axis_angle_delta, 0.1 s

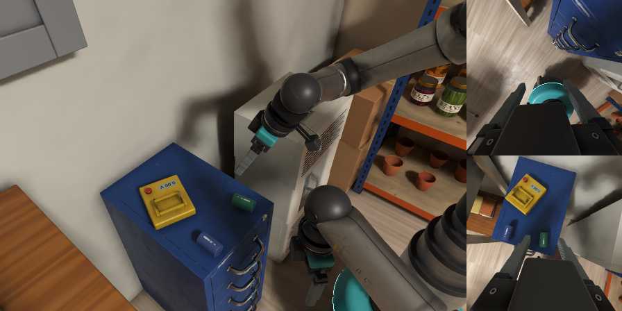R 427 -210 797, 36 -23 -90, -56 -83 -1, 58. L 338 25 689, 0 0 -100, 0 -100 0, 80. Camera 507 302 1303, -7 -72 -69, -100 10 0

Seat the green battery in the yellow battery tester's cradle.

right position: 0.0 0.0 -1.9
left position: 0.1 0.0 -1.9
